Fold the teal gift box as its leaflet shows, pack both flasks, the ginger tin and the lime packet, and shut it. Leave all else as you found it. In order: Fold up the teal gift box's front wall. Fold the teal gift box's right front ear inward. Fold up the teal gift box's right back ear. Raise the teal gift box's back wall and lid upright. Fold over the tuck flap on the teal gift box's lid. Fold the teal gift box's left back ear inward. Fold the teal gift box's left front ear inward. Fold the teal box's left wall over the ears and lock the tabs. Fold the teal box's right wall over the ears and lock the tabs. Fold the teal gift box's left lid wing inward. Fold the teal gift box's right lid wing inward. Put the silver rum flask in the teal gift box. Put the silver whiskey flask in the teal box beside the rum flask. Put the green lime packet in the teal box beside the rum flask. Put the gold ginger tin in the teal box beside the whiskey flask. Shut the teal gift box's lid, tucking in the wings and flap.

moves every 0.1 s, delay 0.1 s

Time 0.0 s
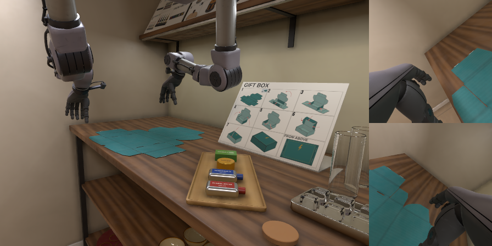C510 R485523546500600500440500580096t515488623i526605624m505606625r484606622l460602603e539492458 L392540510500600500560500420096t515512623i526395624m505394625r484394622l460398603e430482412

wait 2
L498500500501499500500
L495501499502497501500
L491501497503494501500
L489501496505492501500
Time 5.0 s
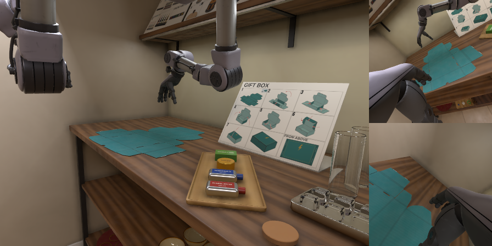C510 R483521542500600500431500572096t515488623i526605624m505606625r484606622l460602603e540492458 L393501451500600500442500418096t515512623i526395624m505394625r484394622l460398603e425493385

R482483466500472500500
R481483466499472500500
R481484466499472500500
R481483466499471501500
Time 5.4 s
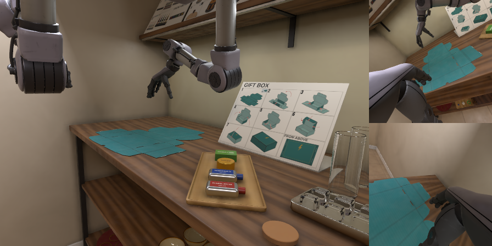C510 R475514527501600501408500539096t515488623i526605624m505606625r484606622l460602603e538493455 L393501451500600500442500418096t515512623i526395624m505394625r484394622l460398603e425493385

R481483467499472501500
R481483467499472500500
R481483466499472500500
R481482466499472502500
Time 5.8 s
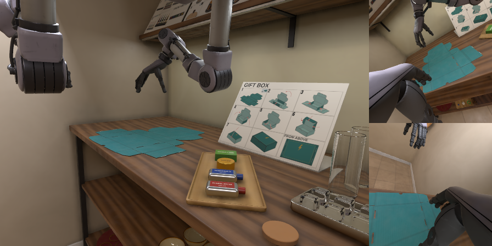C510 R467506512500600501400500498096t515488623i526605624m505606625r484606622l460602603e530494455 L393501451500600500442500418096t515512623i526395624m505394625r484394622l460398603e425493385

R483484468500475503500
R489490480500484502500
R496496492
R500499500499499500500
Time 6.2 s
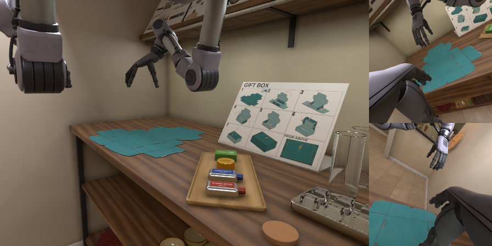C510 R461501502497600501405497469096t515488623i526605624m505606625r484606622l460602603e519494452 L393501451500600500442500418096t515512623i526395624m505394625r484394622l460398603e425493385

hold
hold
hold
B500502496
B501507490
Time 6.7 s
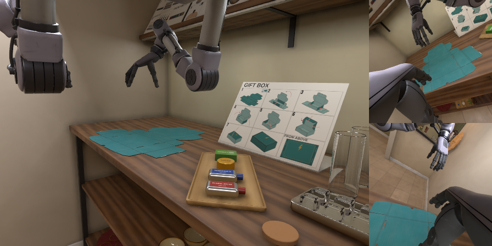C510 R461501502497600500405497469096t515488623i526605624m505606625r484606622l460602603e519493452 L393501451500600500442500418096t515512623i526395624m505394625r484394622l460398603e425493385

B502512482
B503517475
B504522467
B505526460
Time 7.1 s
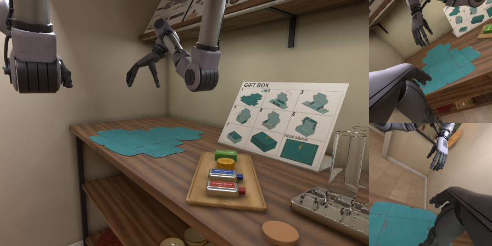C510 R463501501497600500404497474096t515488623i526605624m505606625r484606622l460602603e518493449 L392501454500600500438500421096t515512623i526395624m505394625r484394622l460398603e421493386

B506531453
B507535447
B507538443
R500500500 B508542436
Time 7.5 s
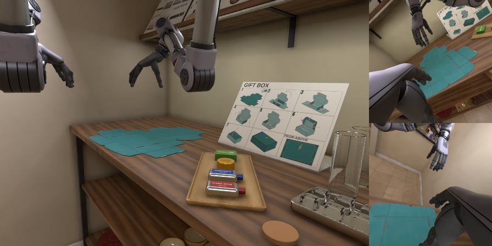C510 R466501499497600501401497487096t515488623i526605624m505606625r484606622l460602603e514494439 L389501461500600500428499430096t515512623i526395624m505394625r484394622l460398603e409493390

B509545431
B510548428
B511550424
B511552420
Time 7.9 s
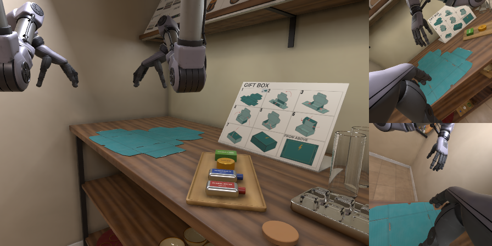C510 R470501494497600501400497507096t515488623i526605624m505606625r484606622l460602603e505494426 L388501472500600500416499446096t515512623i526395624m505394625r484394622l460398603e393493399

B512553419
B512554418
B512555417
B512556415
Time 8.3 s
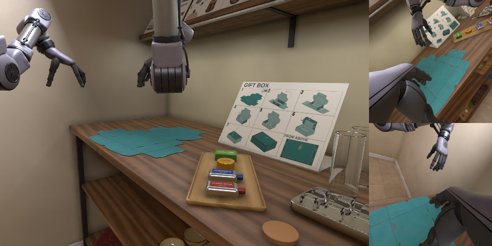C510 R474501487497600502405497531096t515488623i526605624m505606625r484606622l460602603e492494413 L389501486499600500405499468096t515512623i526395624m505394625r484394622l460398603e376493414

B512556415
B512554418
B512551421
B512552420
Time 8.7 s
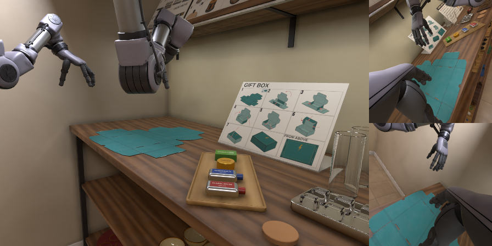C510 R476501479498600503416497554096t515488623i526605624m505606625r484606622l460602603e474494403 L393501500499600500400499493096t515512623i526395624m505394625r484394622l460398603e363493433

B510549425
B509546430
B509544434
B509541437
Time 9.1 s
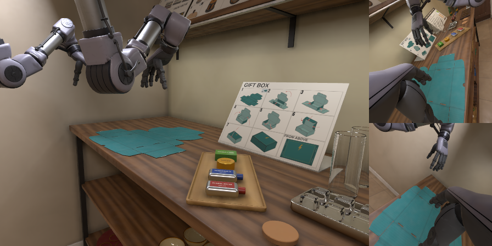C510 R476501472498600503431497572096t515488623i526605624m505606625r484606622l460602603e457494398 L401501511499600500401499516096t515512623i526395624m505394625r484394622l460398603e356493453

B508537443
B506533449
B505529456
B504525463
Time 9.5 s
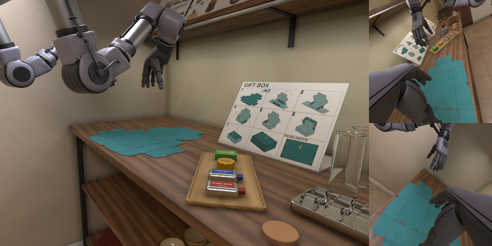C510 R476501467499600503444497583096t515488623i526605624m505606625r484606622l460602603e444494398 L408501519499600500406499533096t515512623i526395624m505394625r484394622l460398603e353493470

B503520470
B503516476
B502510484
B501505492
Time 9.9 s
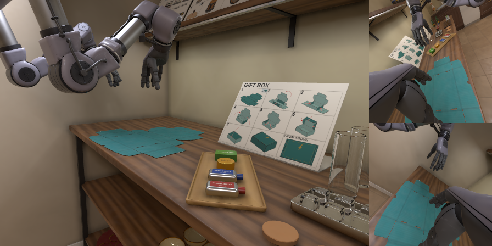C510 R475501464499600503452497588096t515488623i526605624m505606625r484606622l460602603e436494398 L412501522499600500409499542096t515512623i526395624m505394625r484394622l460398603e353493478

hold
hold
hold
hold
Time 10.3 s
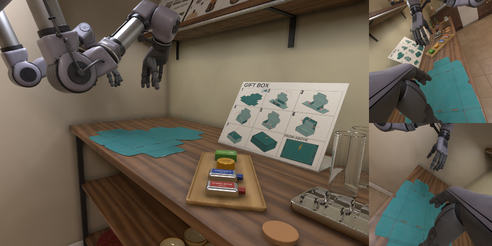C510 R475501464499600503454497589096t515488623i526605624m505606625r484606622l460602603e435494398 L413501522500600500410500543096t515512623i526395624m505394625r484394622l460398603e353493480

R500502500 L500502500
R500508500e500508500 L500508500e500508500
R500517500e500517500 L500517500e500517500
R500523500e499522500 L500523500e500522499
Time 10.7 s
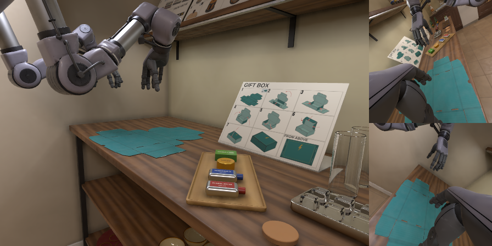C510 R475504464499600503454497589096t515488623i526605624m505606625r484606622l460602603e435495398 L413504522500600500410500543096t515512623i526395624m505394625r484394622l460398603e353494479

R500526500e498522499 L500526500e499522498
R500524500e499521499 L500524500e499521499
R499521500e499521500 L500521500e500521499
R500518500e501520500 L500518500e500520501
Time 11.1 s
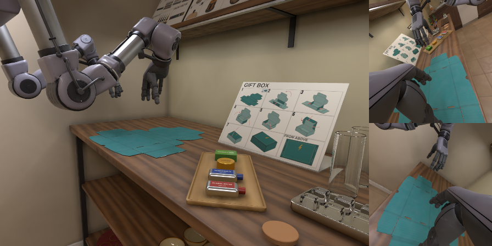C510 R475514464499600503454497589096t515488623i526605624m505606625r484606622l460602603e435504398 L413514522500600500410500543096t515512623i526395624m505394625r484394622l460398603e353504479

R500514500e503519501 L500513500e502519502
Re503512502 L500506500e502512502
hold
hold
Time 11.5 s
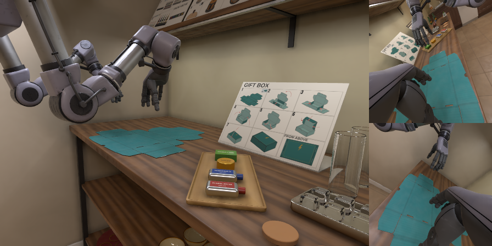C510 R475519464499600503454497589096t515488623i526605624m505606625r484606622l460602603e435512399 L413519522500600500410500543096t515512623i526395624m505394625r484394622l460398603e353511480

hold
hold
Rt501500500i500501500
Rt520512503i501507497m500504500r500501500
Rt550542495i502517492m500514497r499509497l499502499
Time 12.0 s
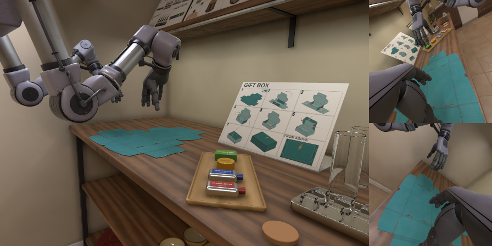C510 R475519464499600503454497589096t515488623i526606624m505606625r484606622l460602603e435511399 L413519522500600500410500543096t515512623i526395624m505394625r484394622l460398603e353511480

Rt557571477i504531479m500533488r498516494l498509494
Rt531586458i503529478m500533485r497529483l497515488
Rt491575457m500527483l497515486
Rm500514489r499514489l498510490
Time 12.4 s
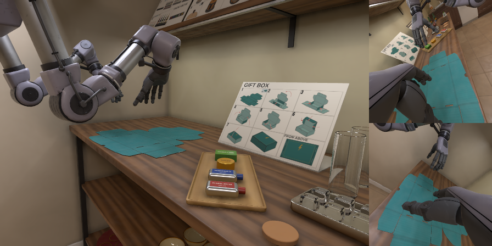C510 R475519464499600503454497589062t580558601i529632609m505638615r482625614l458611597e435511399 L413519522500600500410500543096t515512623i526395624m505394625r484394622l460398603e353511480

Rm500507493r499506495l499505494
Rt493502502i500500499m500491507r500500501
Rt495492511i499490508m500442523r503473515l502491507
Rt489485516i498480514m500399497r508419510l510453514
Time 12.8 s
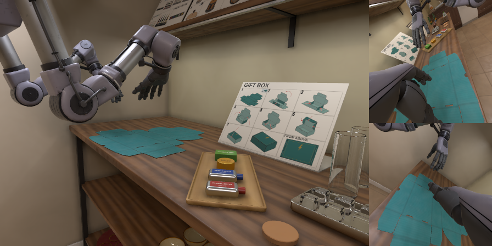C510 R475519464499600503454497589026t558602576i529637604m505649606r480640603l457618590e435511399 L413519522500600500410500543096t515512623i526395624m505394625r484394622l460398603e353511480

Rt479481515i498483511m500408453r508403468l516423489
Rt481486508i499489505m500453440r505435442l513435454
Rt487491503
Rt494495501i500499500
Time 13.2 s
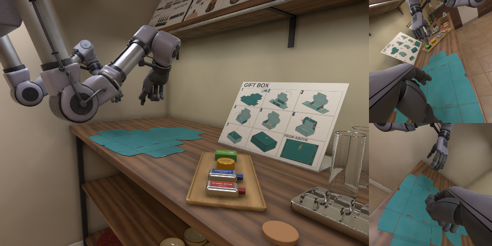C510 R475519464499600503454497589000t539583594i527612622m505540576r489537581l473539581e435511399 L413519522500600500410500543096t515512623i526395624m505394625r484394622l460398603e353511480

Rt498498500i500500499m500500496r500500494l500500494
R498503500i500500499r500501495l500501496 L502504500500501500500
R488513498501500502500t500500501i500503498 L510519500501505500500
R478524497502501503500t500499500r500501498 L519533500501508501500
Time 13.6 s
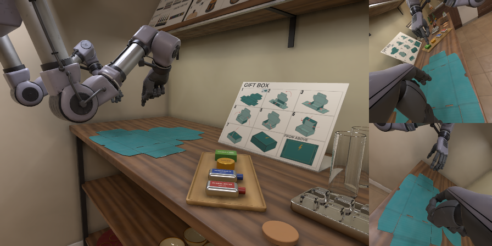C510 R474519464500600503454497589000t533578594i526606624m505540564r489536561l473536556e435512399 L414519522500600500410500544096t515512623i526395624m505394625r484394622l460398603e353511480

R474529496503501504500 L523538499501510502500
R474529498503501504500 L524538501502511503500
R474529498503501504500 L525538501503511503500
R474529497503501504500 L524538500502511502500
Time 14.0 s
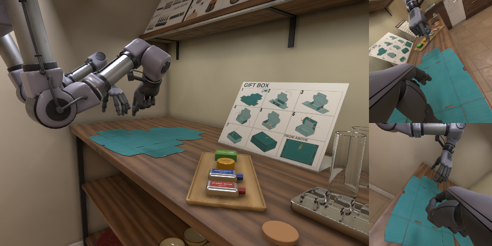C510 R464531463494600507455491589000t533578594i526606624m505540564r489537559l473536555e422514394 L422535523497600501417497556096t515512623i526395624m505394625r484394622l460398603e363509476

R474529497503500504500 L524540500500511500500
R474528497503500503500 L521538501499510499500
R474529498503501504500 L513528501500506499500
R474530497503501504500 L504520499501502500500
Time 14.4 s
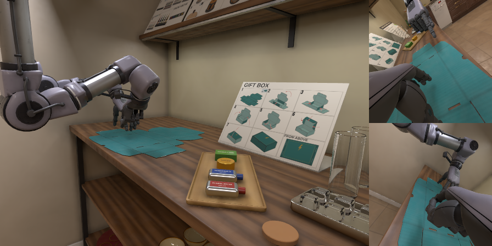C510 R453543462489599511456485589000t533578594i526606624m505540564r489537559l473536555e408514390 L432552523496600502427495569096t515512623i526395624m505394625r484394622l460398603e371506478

R474529497504500504500 L498515498
R474530497504500505500 L496515498
R475529498505500506500 L493513497501499500500
R477529498505500506500 L490515495
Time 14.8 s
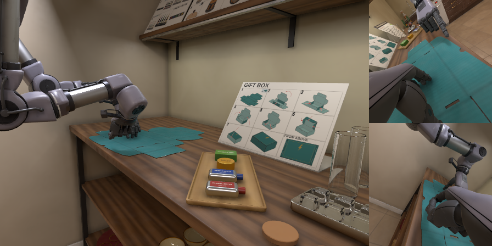C510 R441556461482597516458478588000t533578594i526606624m505540564r489537559l473536555e399513385 L433559522496600503429495570096t515512623i526395624m505394625r484394622l460398603e371505478

R485524497 L488520492502500503500
R494517497 L486522490m500502503
R499508497 L487522489m500504504
R498504495i500503498 Lm500505505
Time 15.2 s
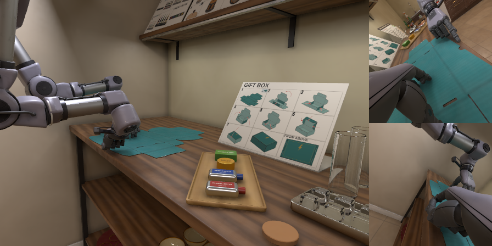C510 R435566462477595521460471587000t533578594i526607624m505540564r489537559l473536555e397512382 L432560523501600503427498569096t515512623i526393624m505390622r484394622l460398603e368507476

Ri500502498 L488521490
Ri500502498 Li500502501m500506506
R499502497498500499500i500502497 Lm500507506
R505500501497501498500
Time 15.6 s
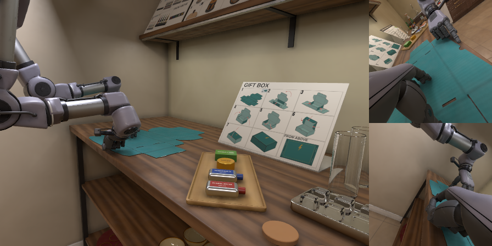C510 R435566462477595522460470587000t533578594i526609623m505540564r489537559l473536555e397512381 L432560522502600502427500568096t515512623i526394624m505390623r484394622l460398603e366508477

R510498505498501497500i500501497 Lm500508505
R510498504502501494500i500500497 Lm500509505
R511498505506502491500i500502497 Lm500510505
Ri501505497 Lm500512505
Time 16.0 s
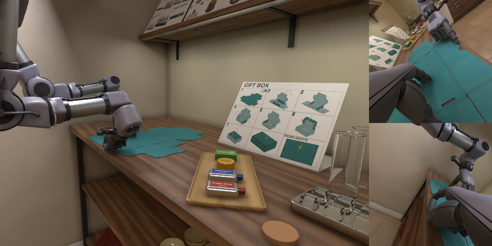C510 R437566463480596521457472586000t533578594i527611619m505540564r489537559l473536555e398513383 L432560522503600502426501568096t515512623i526395624m505389624r484394622l460398603e366508477

R506498503501504497500 L489521490503503510500m500513505
Ri500501501 Lm500514505
Lm500515505
R505497504502505498500i500500502 Lm500516505
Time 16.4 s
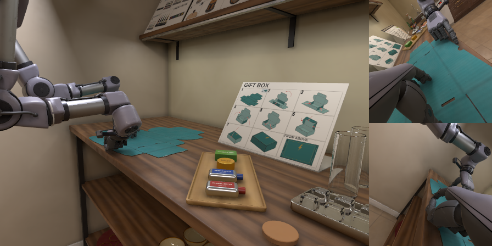C510 R438566463485596525454471584000t533578594i527610618m505540564r489537559l473536555e398513383 L432560522503600502426501567096t515512623i526395625m505389624r484394622l460398603e366508477

R506496504508505492500 Lm500517505
R508494505513505487500i500503500
R509491507513506487500i500502500 Lm500518505
R511489508512506488500 Lt501500500m500519505
